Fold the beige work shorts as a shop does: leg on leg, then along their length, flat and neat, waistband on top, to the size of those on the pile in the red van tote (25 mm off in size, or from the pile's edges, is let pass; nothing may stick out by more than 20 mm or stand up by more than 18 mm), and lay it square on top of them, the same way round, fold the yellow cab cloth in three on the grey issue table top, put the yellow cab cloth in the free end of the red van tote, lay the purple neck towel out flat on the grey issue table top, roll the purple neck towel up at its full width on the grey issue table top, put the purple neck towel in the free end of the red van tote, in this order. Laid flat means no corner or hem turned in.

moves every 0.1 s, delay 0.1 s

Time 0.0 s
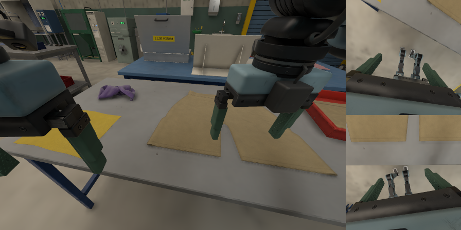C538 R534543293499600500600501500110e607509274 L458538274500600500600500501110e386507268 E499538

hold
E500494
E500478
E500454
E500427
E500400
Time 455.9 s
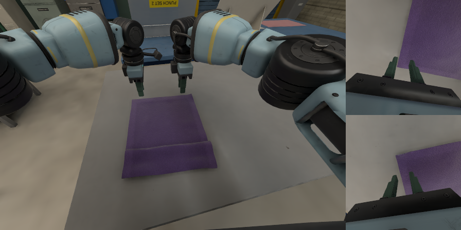C548 R510581363500600500513500401032e553527299 L466581357500600500513500401032e424524294 E497548

R500504501 L500505500
R499509500499500499500 L500509500499501500500
R500513500 L500513501
R500515500498500500500 L500515501499500500500
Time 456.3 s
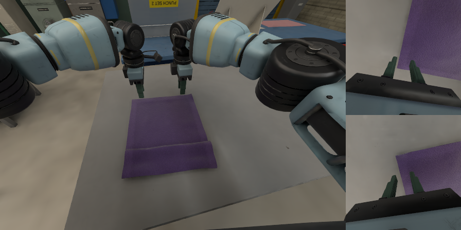C548 R510583363500600499513499401035e552528299 L466583358500600499512499401035e424525294 E497548

R500516500 L501517500498500500500
R499516500498500500500 L501516500
R500514500 L500514500499500499500
R500511500 L499511501499500499500
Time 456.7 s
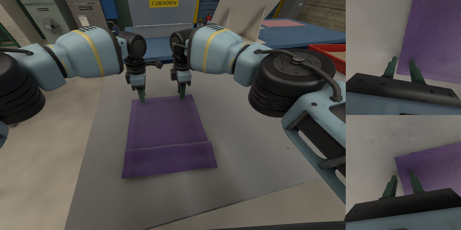C548 R510590363500600496512496401035e550532299 L466590358500600497512497401035e425530295 E497548

R501506501
L501502500
L500502500
hold
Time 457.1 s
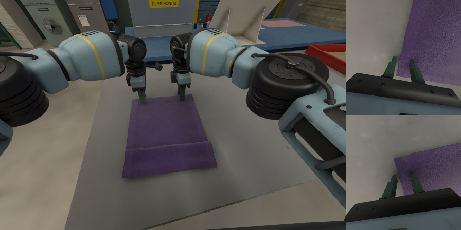C548 R510592363500600497512497401035e550534300 L466592358501600496512496401035e425532295 E497548

R500502500500500500492 L500501500500499500492
hold
R500502500500499500492 L500502500500500501492
R500502501500499500492
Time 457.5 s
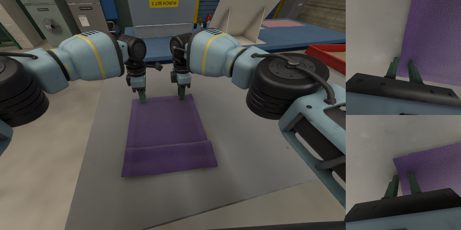C548 R510592363500600496512496401024e550534300 L466592358501600496513496401023e425532295 E497548

L499502501500500500492
R500502500500500499492
L500502500500500500493
R501502500500500500493
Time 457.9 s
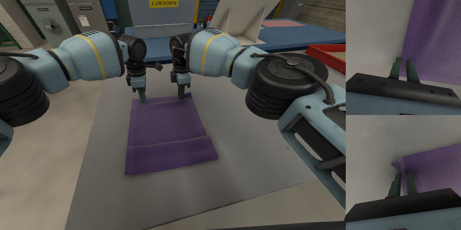C548 R509592363501600496513496401016e549534300 L466592358501600496513496401013e426532295 E497548

L500502500500500500495
R501503501500500500495
L499502500500500500497
hold
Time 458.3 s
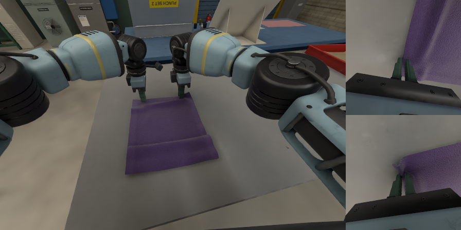C548 R509591364500600497513497401010e550534300 L466592358501600496513496401008e426532295 E497548

L500503500500500500497
R501503500499500500496
hold
R501504501500500499497 L499502501500500501497
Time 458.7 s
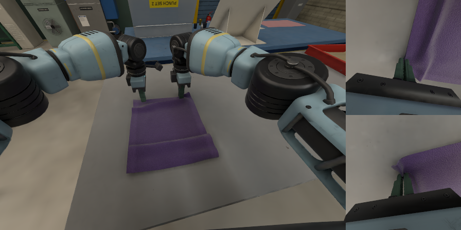C548 R510591363500600496513496401006e549534300 L466592358501600497513496401003e425532295 E497548

hold
hold
R501503501500500500500
hold
hold
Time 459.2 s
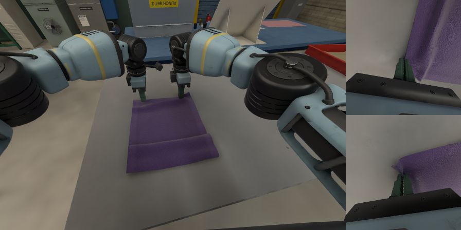C548 R510591363501600496513496401004e549534300 L466592358501600497512497401003e425531295 E497548

hold
R501501502501500500500 L499500501501500500500
R500499503503500500500 L499497503502500501500
R500497504504500501500 L498495505504500501500
R500495505505500501500 L499495505505500501500
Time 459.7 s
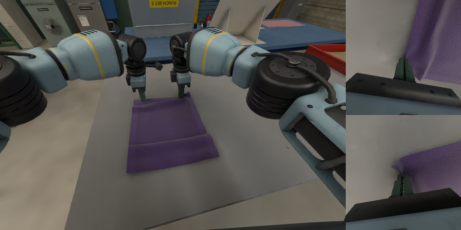C548 R509591364500600498513498401004e550533300 L466591358500600498513498401002e425531295 E497548

R500495507506500501500 L499496506506500501500e495493498
R499497509507500501500 L498496508507500501500e496493499
R499498510507500501500 L498497510507500501500e497495499
R499498510506499500500 L498498510506500501500e498498499
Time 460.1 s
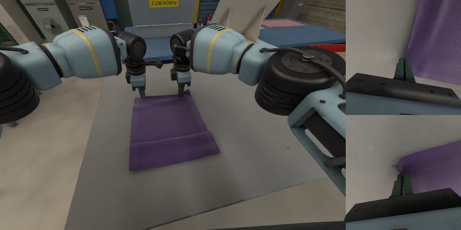C548 R509589367499600506512507401004e554531300 L465589361499600507512507401002e423528294 E497548

R499499509505500500500 L499499509505500501500e500500500
R499499508504500501500 L499499508504500500500e501497500
L499500505e501499500
R500500502501500500500 L499499502501500500500
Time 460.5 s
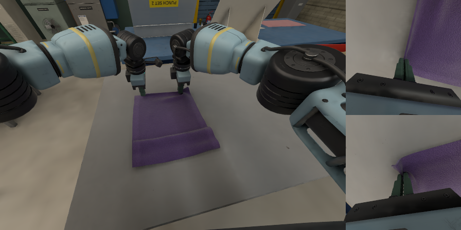C548 R509589370498599514513514402004e554531300 L465589365498599514512514402002e423528294 E497548

L500501500
hold
hold
R500500500501500500500 L499500503
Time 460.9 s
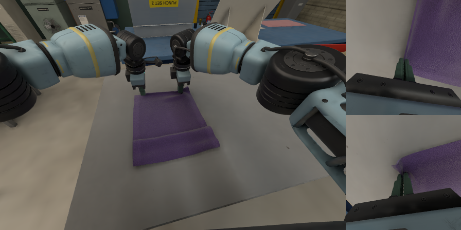C548 R509588371498599515513515402004e554531300 L465589365498599515512515402002e423527294 E497548

L499500507501500500500
R500500500501500500500 L499500509
R500500500502500500500 L499500509502500501500
R500500501 L499500508502500501500
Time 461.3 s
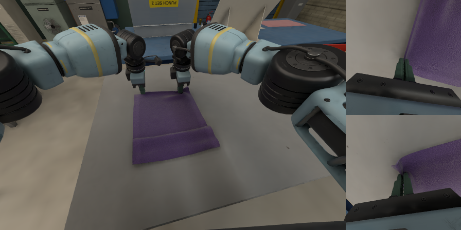C548 R509588371498599516513516402004e555530300 L464588368498599516512516402002e425528294 E497548

R501500501502500500500 L499499508502500501500
R500500500503500501500 L499499506503500500500
R500499500504500501500 L499498503504500500500
R500497499506500501500 L499495500507500501500
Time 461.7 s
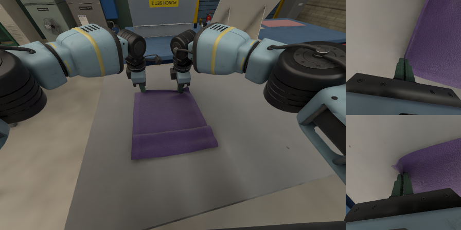C548 R509588371497598520512520403004e558529300 L464588371498598520512520403002e426529295 E497548

R501495497509500501500 L500491498510500502500
R502493495512500501500 L501489494511500502500
R502492493512500502500e524483496 L501488491511500501500
R501493492512500502500e521483495 L501489488511500501500e480481491
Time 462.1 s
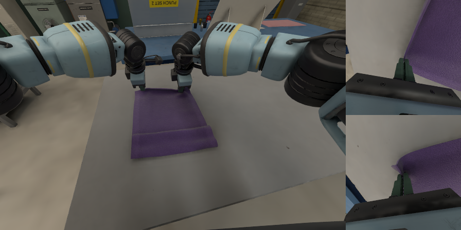C548 R509586370496594534512534407004e566525299 L464584369495594534512534407002e420525293 E497548

R501494491511500502500 L501491486512500502500
R501496491511500502500 L501494485512500502500
R502499491512500502500 L502499484511500501500
R502501492512500502500 L502501484511500501500
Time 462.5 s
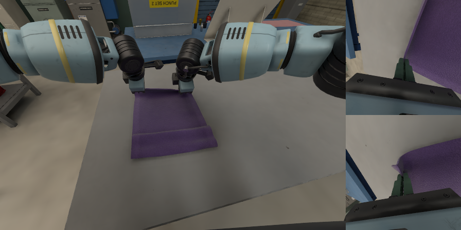C548 R509584366494587549511550414004e574519297 L465581364493586550511550414002e411518289 E497548

R502502492511500501500 L502503483511500502500
R501504493510500501500 L502503484510500502500
R501504493509500501500 L502504486509500501500
R501504494507500501500 L501507487507500501500
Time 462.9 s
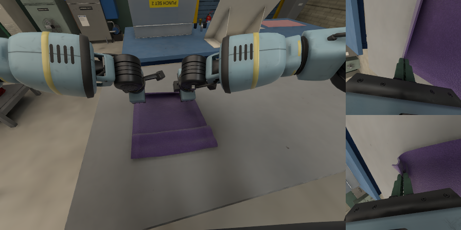C548 R510585363492577563510563423004e579518296 L466582357492577563510563423002e407516287 E497548

R501505494505500501500e503499499 L501509488505500501500
R501506494504500501500 L501510490504500501500
R500504495504500501500 L501510491504500501500e500503501
R501504496504500500500 L501509493503500500500e502500501
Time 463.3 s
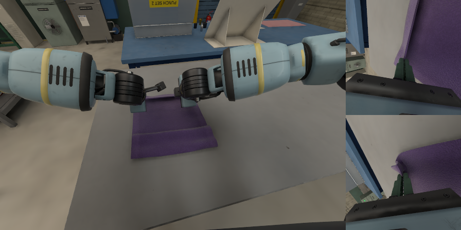C548 R510586360491572569509569428004e581518295 L466586352491572569509569429002e406517287 E497548

R501504497503500500500 L501507494503500500500e500503501
R501503499 L501504497e500503501
L500502498
hold
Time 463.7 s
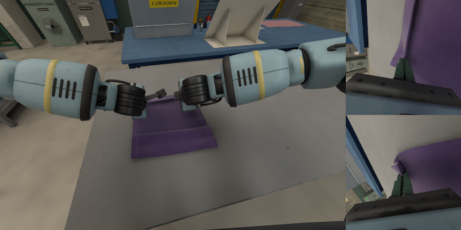C548 R510588359490570571509572431004e582519296 L467588350491569571509572431002e406518288 E497548

hold
R501501498 L500500499
R501501495 L500501497
R502501493 L500501495
R502501492 L500501495
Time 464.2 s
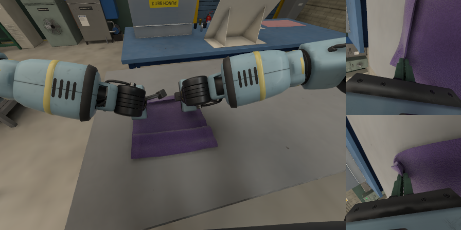C548 R510588358490570571509572431004e582519295 L467588349491570571509572431002e406518288 E497548

R501501492 L500501495
R501501494 L500501496
hold
L500500499
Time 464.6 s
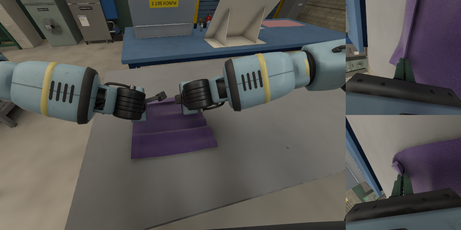C548 R511589355490570571509572431004e583519295 L467589347491570571509572431002e406518287 E497548

hold
hold
R500499499500500500514 L500499500500500501514
R500498499 L500497500
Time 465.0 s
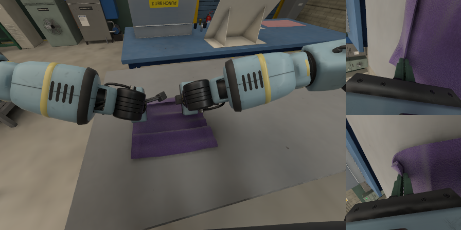C548 R511589355490570571509572431007e583519295 L467589347491570571509572431002e406519287 E497548

R500497499 L500497500500500500500
R500498498 L500498499
R500498497 L500498499
R501498496 L501497498
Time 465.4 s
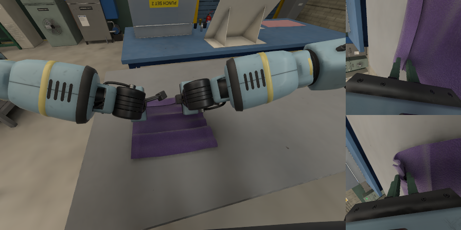C548 R511587354491570571509572431018e584518295 L467588347491570571509572431016e406518287 E497548

R501498493 L501498495
R501498490 L501498493
R502498489 L501498493
R502498490 L501497493499500500500
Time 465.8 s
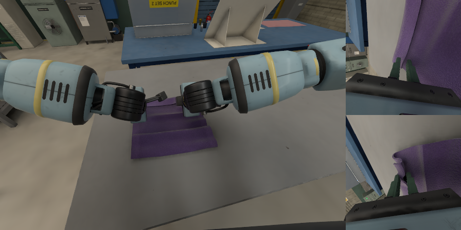C548 R511587351490570571509572431018e585518294 L467587345491570571509572431016e405517287 E497548

R502496490495501499500 L501495492495500499500
R501492491490501498500 L501492493491500499500
R501488493488500498500e499484495 L500489494488500499500e499488495
R501487494488500498500 L500487495487500498500e499488495
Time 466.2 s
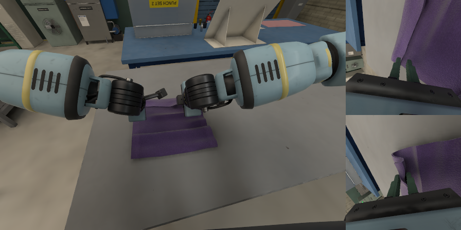C548 R512584347492576564509565424018e586515293 L468584341492576565509565425016e404515286 E497548

R501488496486500498500 L501488497486499498500e498491496
R500490500484500497500 L500490500484499498500e502495499
R499492506482500497500 L500492505482500498500
R498492511481500497500 L499492510481500497500
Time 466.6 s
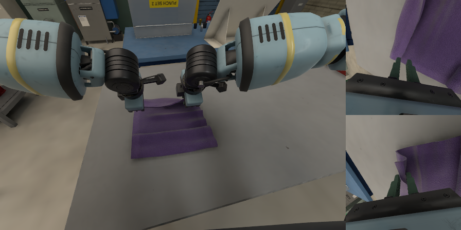C548 R512579346495588546512547412018e584510292 L468579341494589546511546412016e404511284 E497548

R498493515481500497500 L498494514481500497500
R498494517482500497500 L497494516483500498500
R498497511489500499500 L499496510489500499500
R499499504496500500500
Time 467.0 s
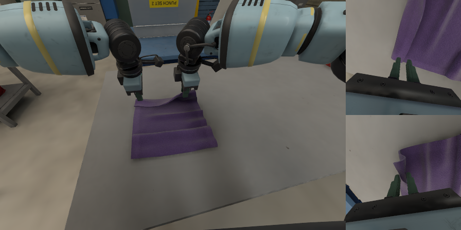C548 R511576352497598521513521403018e576513295 L467576346497598521512521403016e408514287 E497548

hold
L500500500
hold
hold
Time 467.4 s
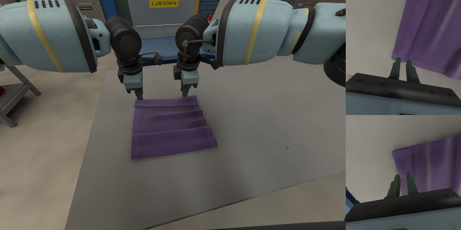C548 R511576352497598519513520403018e574514296 L467576346497598520512520403016e410515288 E497548

hold
R501501503498500499517 L500500504498500499516
R502502506495500499500 L500501508495500499500
R502505508493500499500 L501504511493500499500
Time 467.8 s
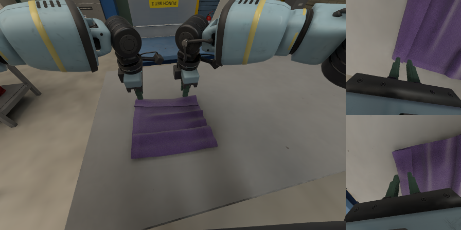C548 R511577353498598518513518402031e574515296 L467576348498598518513518402026e410515288 E497548

R502507508492500499500 L502506511492500499500
R503509508491500498500 L502509511491500499500
R503511507490500498500 L502512511490500499500
R503514506490500499500 L503514510490500499500
